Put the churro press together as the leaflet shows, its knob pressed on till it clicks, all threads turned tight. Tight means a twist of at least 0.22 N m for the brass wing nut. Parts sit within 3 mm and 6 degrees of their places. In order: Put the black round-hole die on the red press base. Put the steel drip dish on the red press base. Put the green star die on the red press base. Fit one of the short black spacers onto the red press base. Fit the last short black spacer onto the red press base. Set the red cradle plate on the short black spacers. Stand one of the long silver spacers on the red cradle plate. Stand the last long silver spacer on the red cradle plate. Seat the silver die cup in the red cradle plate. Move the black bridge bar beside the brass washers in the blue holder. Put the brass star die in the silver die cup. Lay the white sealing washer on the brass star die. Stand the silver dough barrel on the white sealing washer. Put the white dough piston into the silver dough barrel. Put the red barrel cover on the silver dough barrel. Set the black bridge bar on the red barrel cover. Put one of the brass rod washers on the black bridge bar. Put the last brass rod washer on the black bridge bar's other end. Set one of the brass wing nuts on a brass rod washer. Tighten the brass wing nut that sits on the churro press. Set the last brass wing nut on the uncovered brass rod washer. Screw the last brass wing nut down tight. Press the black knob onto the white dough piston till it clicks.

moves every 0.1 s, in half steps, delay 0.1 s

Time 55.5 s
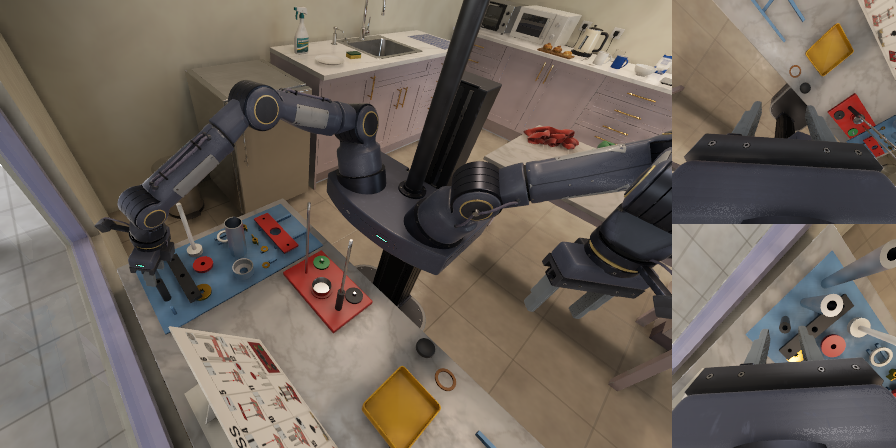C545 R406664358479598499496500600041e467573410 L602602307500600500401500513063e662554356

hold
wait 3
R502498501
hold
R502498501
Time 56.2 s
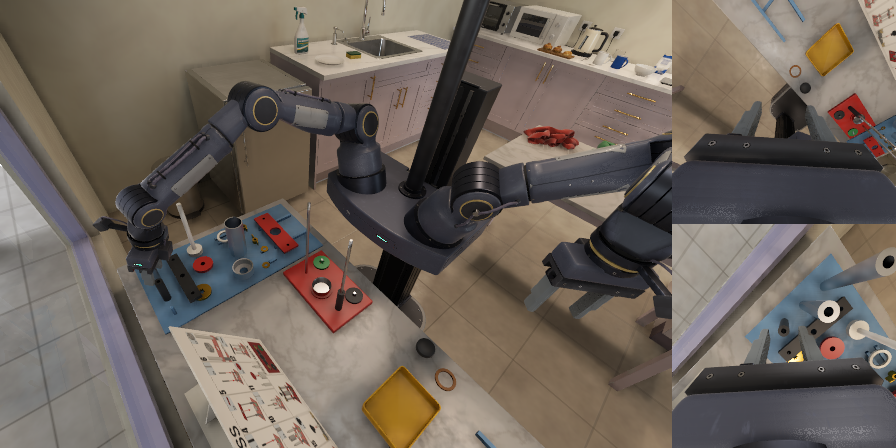C545 R406664358479598499496500600041e467573410 L602602307500600500401500513063e662554356

hold
hold
R501506503
R501516503
R501532503
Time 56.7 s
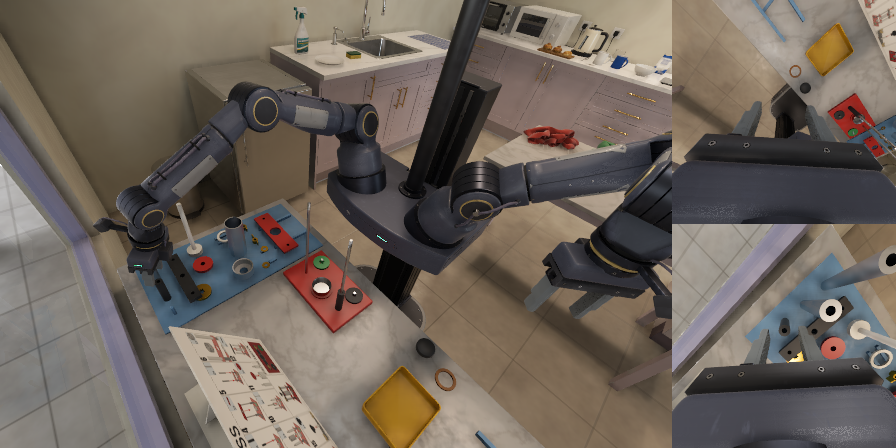C545 R406665358479598499496500600041e467574410 L602602307500600500401500513063e662554356

R501542503
R501542503
R501534503
R501524503
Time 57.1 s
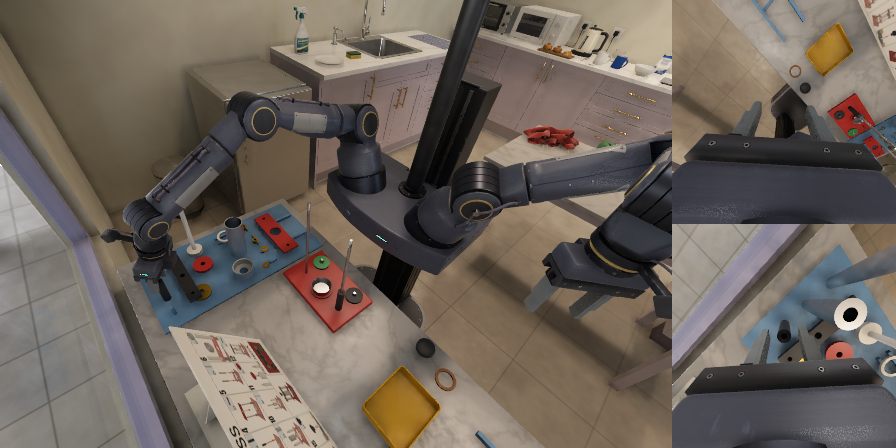C545 R406674358479598499496500600041e466579408 L602602307500600500401500513063e662554356

R501514503
hold
hold
R502498501500500500474
hold
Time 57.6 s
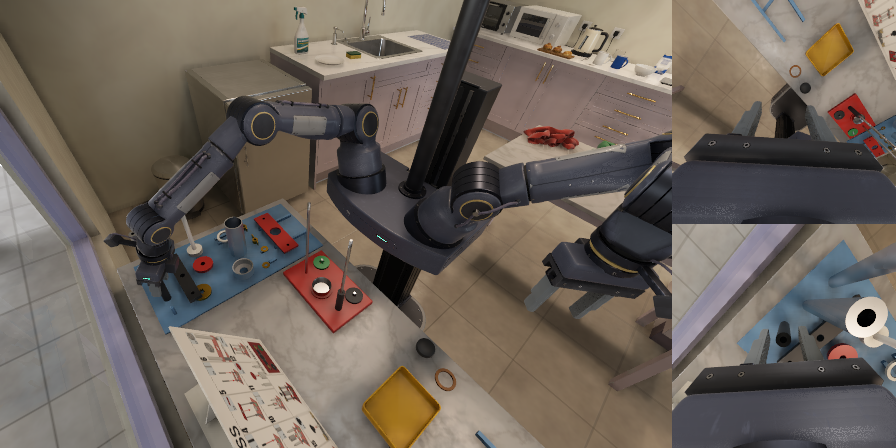C545 R406676358479598499496500600041e466580408 L602602307500600500401500513063e662554356

hold
hold
hold
hold
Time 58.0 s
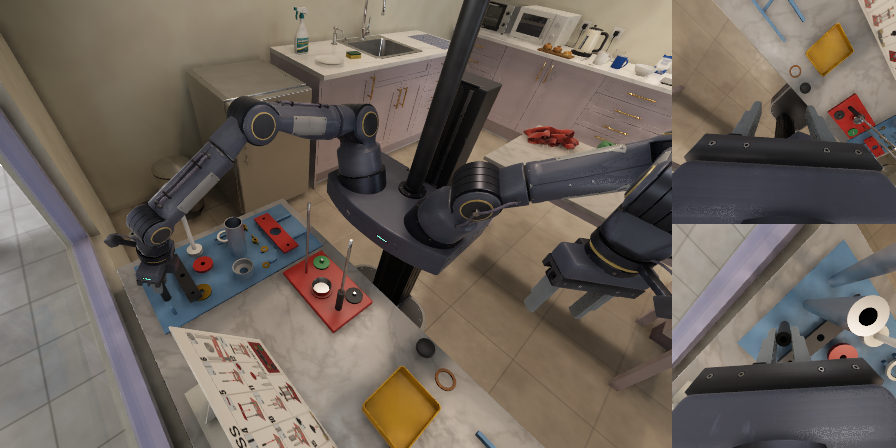C545 R406676358479598499496500600019e466580408 L602602307500600500401500513063e662554356

R499496502
R499486502
R501472503
R501448503
R504432505
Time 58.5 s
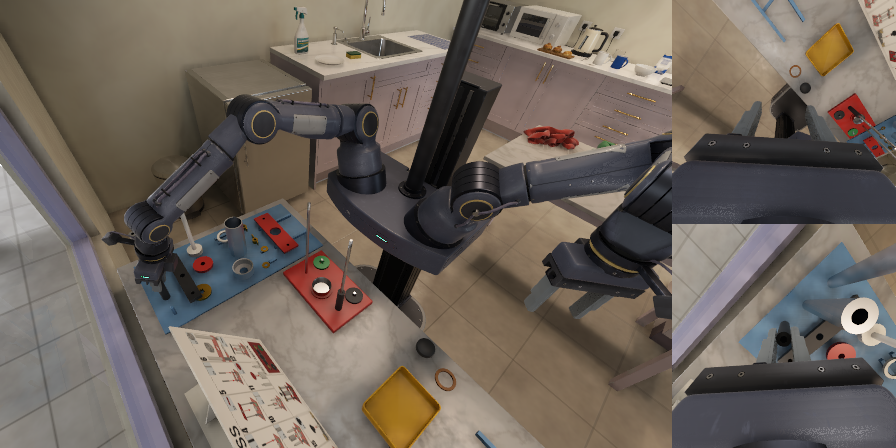C545 R406672358479598499496500600019e467577409 L602602307500600500401500513063e662554356

R525432509e512442520
R547440515
R567442519
R579440524
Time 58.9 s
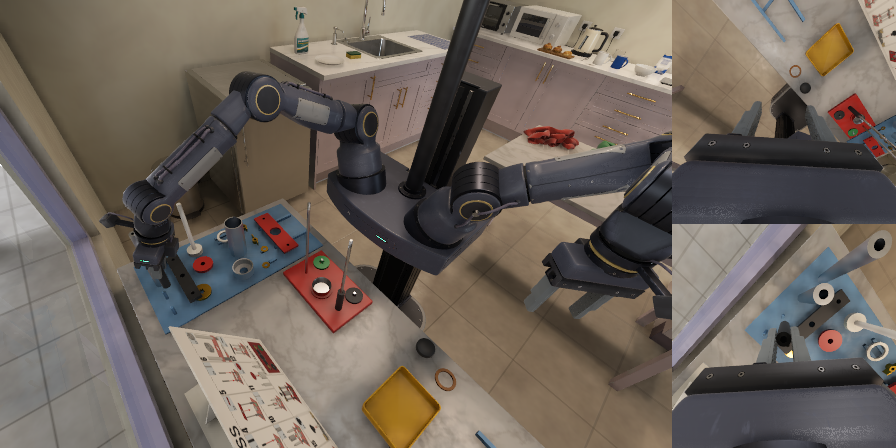C545 R413658360479598499496500600019e471561413 L602602307500600500401500513063e662555356

R585438525
R584438527
R584440527
R586438526
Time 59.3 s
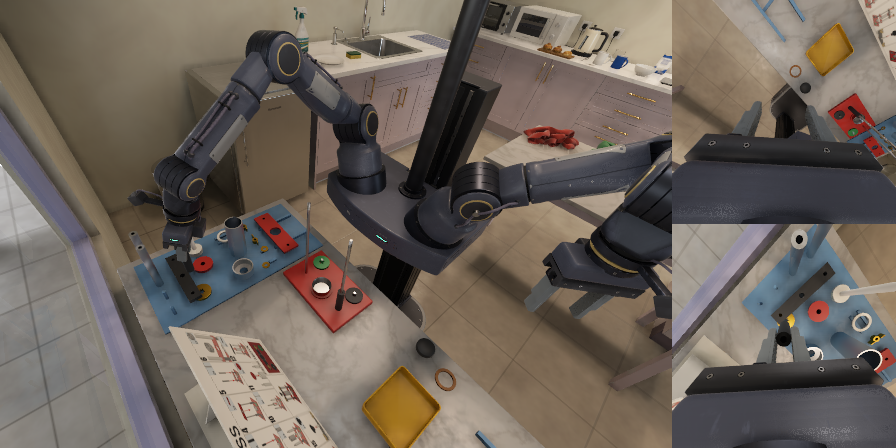C545 R431645364479598499496500600019e483543420 L602602307500600500401500513063e662554356

R585440525
R585438525
R584438527
R584438527
